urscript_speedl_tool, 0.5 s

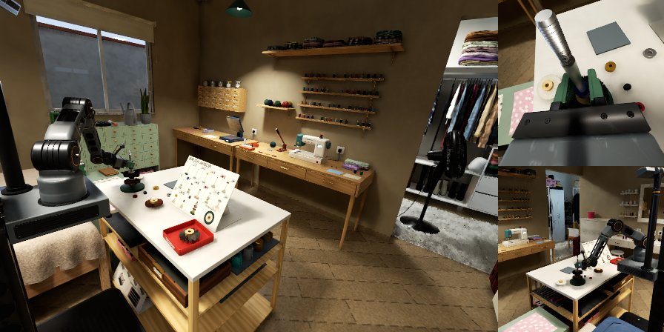R -710 484 1348, 67 41 62, 68 0 -73, 24. Base. Camera 1428, 3 31 95, 100 -8 0

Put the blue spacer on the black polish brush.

speedl(in_tool([-0.034, 0.000, 0.015, 0.00, 0.00, 0.00]), a=5)
rq_move(136)
set_base([0.000, 0.000, 0.000])
